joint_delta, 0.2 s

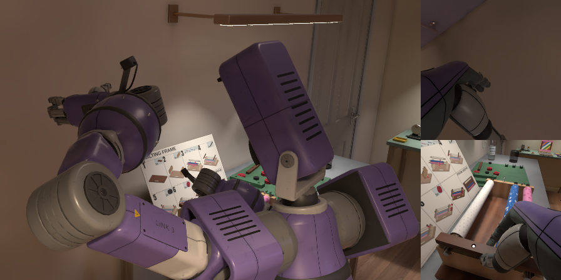R joints 63 16 -44 88 -1 -105 114, 608 -154 118, 46 13 -88, 26 -96 0, 5, tips 16 33 124, 15 61 125, 6 45 64, -10 42 58. L joints 34 123 24 132 -112 69 1, 407 301 589, 96 -27 0, -26 -93 28, 96, tips 15 12 123, 21 -106 124, 4 -106 125, -13 -107 122. Torso joints 514. Base. Camera -537 607 805, 79 -54 -30, -55 -83 4

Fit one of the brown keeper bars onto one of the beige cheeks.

R494500499496497507503495t501507498i501493498m500500500r500500500 B500500500
